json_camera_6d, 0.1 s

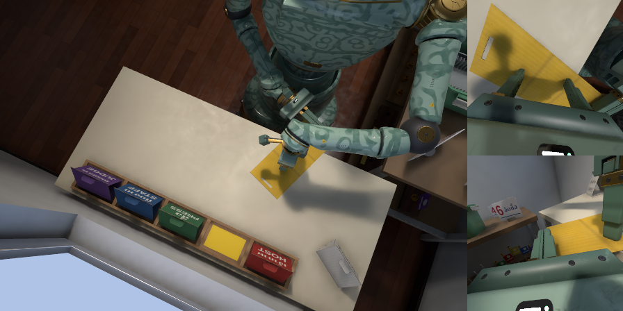R 272 -95 1095, 70 70 -15, -72 69 -10, 0. L 170 -1 1078, 1 24 97, 36 -91 22, 80. Base. Camera 1062, 0 -23 -97
{"right": {"position": [0.272, -0.095, 1.095], "rotation": [-0.035, -0.182, -0.983, -0.718, 0.688, -0.102], "gripper": 0.000}, "left": {"position": [0.170, -0.001, 1.078], "rotation": [-0.934, -0.345, 0.095, 0.357, -0.908, 0.217], "gripper": 0.080}, "base": [0.000, 0.000, 0.000]}

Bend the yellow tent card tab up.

{"right": {"position": [0.272, -0.095, 1.094], "rotation": [-0.076, -0.154, -0.985, -0.716, 0.696, -0.054], "gripper": 0.000}, "left": {"position": [0.170, -0.001, 1.081], "rotation": [-0.934, -0.345, 0.098, 0.358, -0.909, 0.214], "gripper": 0.080}, "base": [0.000, 0.000, 0.000]}
